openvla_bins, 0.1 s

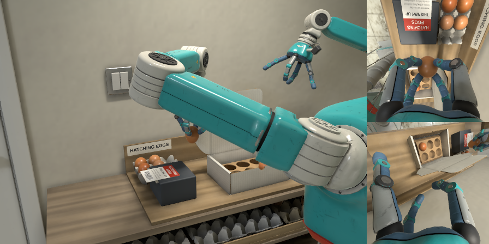R 356 -146 1120, -43 90 9, -74 -41 53, 126, tips 0 -90 114, 20 0 123, 0 92 112, -20 0 123. L 27 22 987, 0 92 38, -92 -15 36, 33, tips 0 24 122, 24 0 122, 0 -23 122, -22 0 122. Camera 1387, -3 -95 -31

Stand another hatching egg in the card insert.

128 128 128 128 128 128 255 128 128 128 128 128 128 128 128 128 128 128 128 147 129 132 129 127 129 38 128 128 128 128 128 128 128 128 128 128 128 128
